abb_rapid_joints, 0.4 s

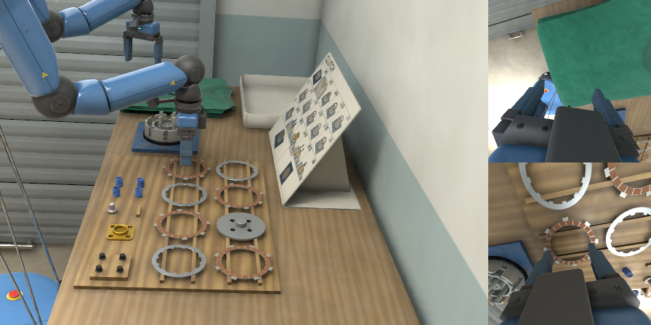R joints -6 15 87 0 -101 26, 523 -171 59, 0 0 -100, -35 -94 0, 70. L joints 16 24 86 0 -111 30, 553 352 137, 0 0 -100, 72 -70 0, 94. Torso joints 735. Base. Camera 43 -1519 777, 38 80 -46, 91 -40 7
T_ROB_R: MoveAbsJ [-5.7,14.5,86.5,0.3,-101.2,26.4], vmax, fine, tool0;
T_ROB_R: g_MoveTo 70.3;
T_ROB_L: MoveAbsJ [16.0,24.2,86.3,-0.2,-110.6,29.8], vmax, fine, tool0;
T_ROB_L: g_MoveTo 94.0;
Set_torso [735.4];
Set_base [0.0,0.0,0.0];

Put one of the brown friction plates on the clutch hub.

T_ROB_R: MoveAbsJ [-5.5,14.3,84.9,0.0,-99.3,26.5], vmax, fine, tool0;
T_ROB_L: MoveAbsJ [16.0,24.2,86.4,-0.2,-110.6,29.9], vmax, fine, tool0;
Set_base [0.1,-0.1,0.0];
